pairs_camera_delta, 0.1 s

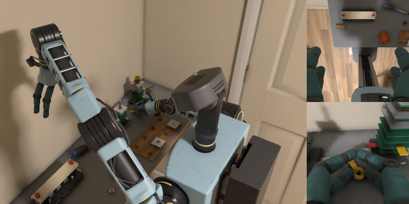R -75 27 1944, -74 6 67, 55 -52 65, 0, tips 19 -8 131, 19 5 131, -19 19 132, -19 -15 131. L -300 -7 1222, -3 77 64, 51 -54 67, 112, tips 19 66 131, 19 -66 131, -19 -66 131, -19 66 131. Base. Camera 1302, 3 -77 -64

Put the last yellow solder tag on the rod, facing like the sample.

R: position x=+4 y=-9 z=-31 rotation rx=+0.5 ry=-3.2 rz=-3.1 thumb thumb_x=+0 thumb_y=+2 thumb_z=-1 index index_x=+0 index_y=-3 index_z=-2 middle middle_x=+0 middle_y=-6 middle_z=-2 ring ring_x=+0 ring_y=+5 ring_z=-1 | L: position x=+0 y=+0 z=+0 rotation rx=+0.1 ry=+0.0 rz=+0.0 | base forward=+0 left=+0 turn_left=+0.0
